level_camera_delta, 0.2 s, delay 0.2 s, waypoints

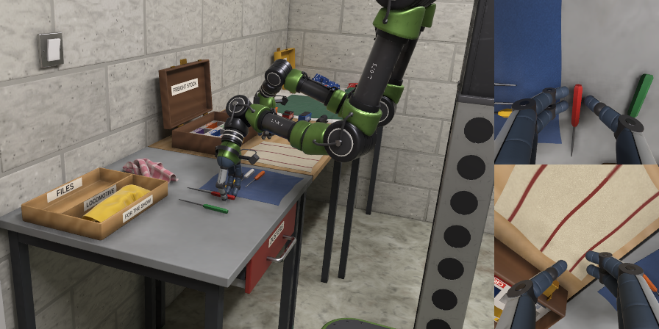R 83 493 1775, 0 100 0, 48 0 -88, 27, tips 0 -23 146, 12 22 147, -12 22 147. L -26 563 1373, 0 100 1, -42 1 -91, 23, tips 0 20 146, 12 -20 147, -12 -19 146. Base. Camera 1381, 2 33 94, 100 -5 0

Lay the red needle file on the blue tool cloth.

R500500500500498500501t500500500i500500500m500501500 L500500500500502500486t500493499i500508499m500507500 B500501500
